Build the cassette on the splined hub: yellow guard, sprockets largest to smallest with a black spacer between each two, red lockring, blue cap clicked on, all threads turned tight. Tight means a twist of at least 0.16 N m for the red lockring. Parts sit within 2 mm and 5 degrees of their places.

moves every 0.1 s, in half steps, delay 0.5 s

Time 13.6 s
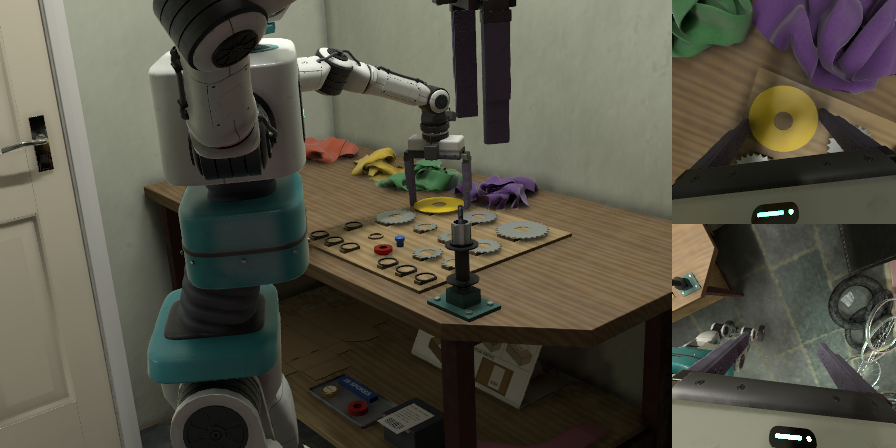C518 R536551475500600500507500400128e471514453 L552659747503600507591500458128e491566704

L498444484
Re500500500 L498440456e462452520
L499452428
L497460412
L496466404
L498466400
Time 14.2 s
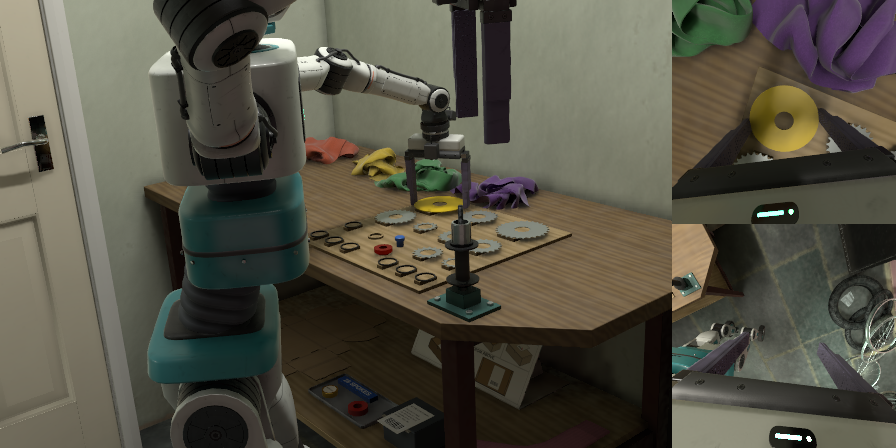C518 R536551475500600500507500400128e471514453 L552657746503600507591500458123e490564705

L498466400
L498466400e494486501
L498466400e504482498
L498468402
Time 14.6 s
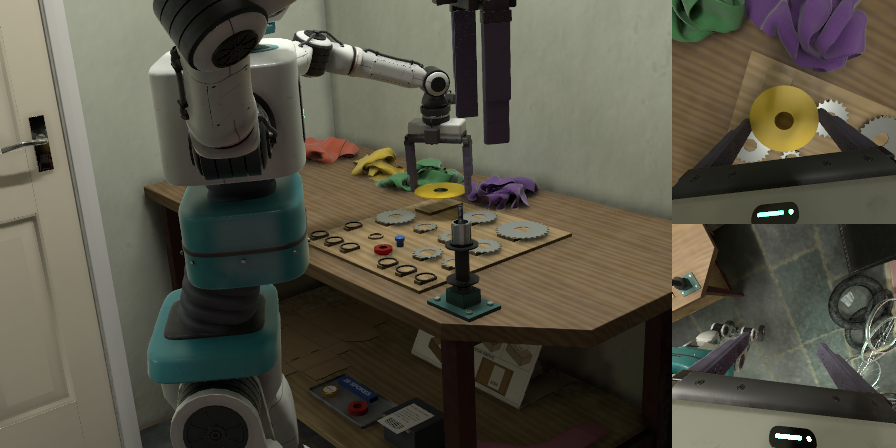C518 R536551475500600500507500400128e471514453 L552646733503600508591500458123e480555709

L498468402
L498466400
L498466400
L498466402e535476484
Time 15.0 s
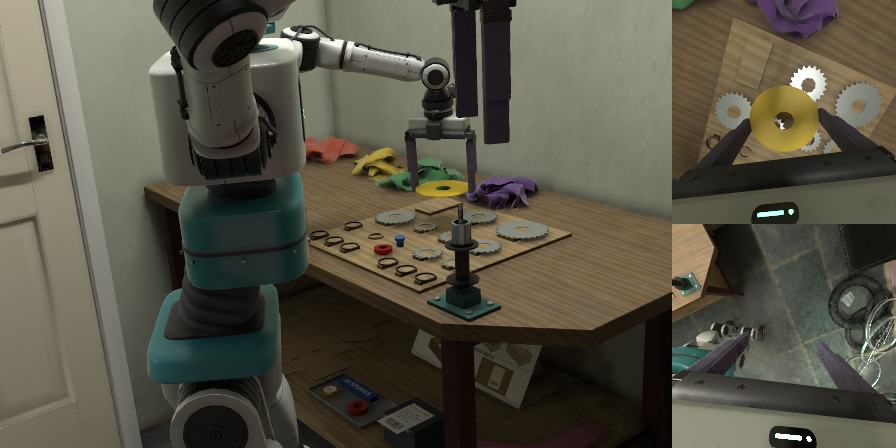C518 R536551475500600500507500400128e471514453 L551638711504600508591500458123e476553710

L496466402e536474482
L498466402e542474478
L498466402e546472473
L498466402e551474467
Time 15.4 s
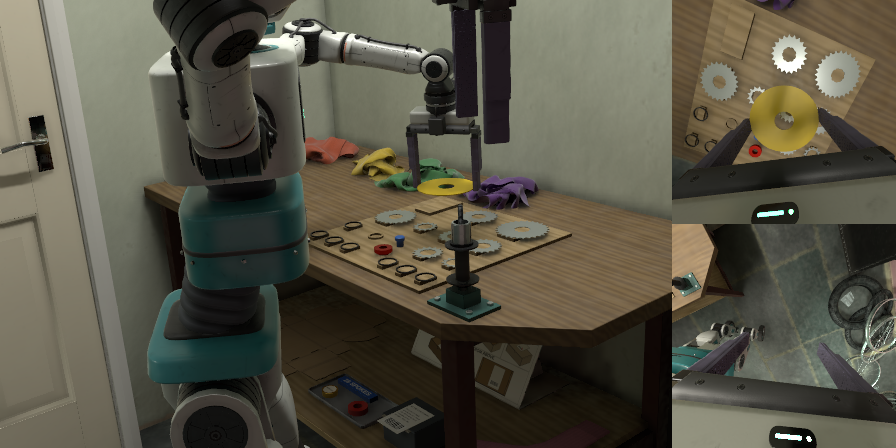C518 R536551475500600500507500400128e471514453 L551631692504600508591500458123e479550709

L498466402e551472463
L498466402e552468457
L498468402e552468453
L498472400
